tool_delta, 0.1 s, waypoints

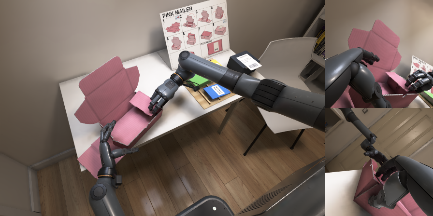R -26 654 475, -52 80 -30, -47 -56 -69, 52, tips 17 12 124, 27 81 125, 6 80 124, -13 41 65. L -153 628 324, 55 24 80, 72 36 -60, 96, tips 16 29 114, 29 -108 123, 6 -112 122, -18 -111 118. Base. Camera 1501, 0 81 59, 100 0 0

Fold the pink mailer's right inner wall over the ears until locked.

R500500500500500500498t499501500i500499500m500500500r500500499 L487473497500500500499t500500501i500500500m500500500r500501501 B500500500
